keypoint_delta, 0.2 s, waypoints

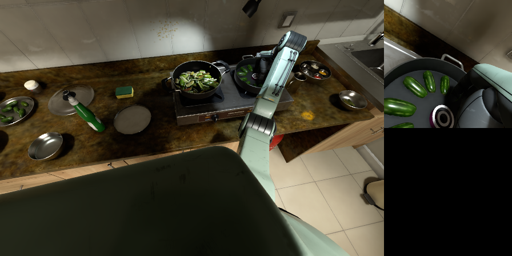R 352 527 668, 0 100 0, 8 0 100, 48, tips 20 10 149, 19 102 150, 8 53 89, -13 48 79. Base. Head 76 58. Camera 1526, 0 85 53, 100 0 0

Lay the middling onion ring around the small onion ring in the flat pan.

R500483500500500496500501505t500500500i500500500m500500500r500500500 B500500500
